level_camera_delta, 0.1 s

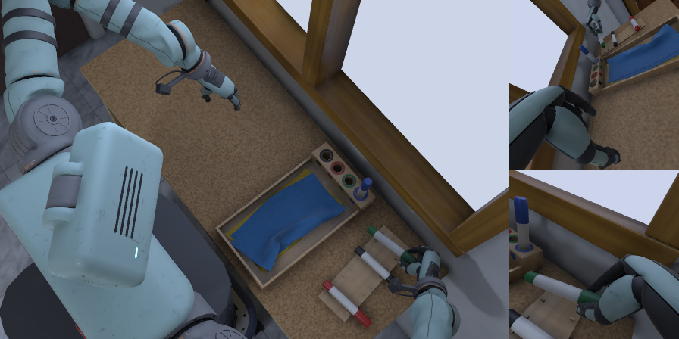R 333 1275 245, -33 88 35, 65 -5 76, 7, tips 13 25 104, 13 53 106, 5 38 53. L -70 1180 567, 0 100 0, -95 0 31, 37, tips 12 -6 105, 13 -73 106, 5 -36 62. Base. Camera 1352, 0 94 33, 100 0 0

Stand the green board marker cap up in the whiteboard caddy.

R492481505494496489493t501511497i502488496m500500500 L500500500t500500500i500500500m500500500 B500500500
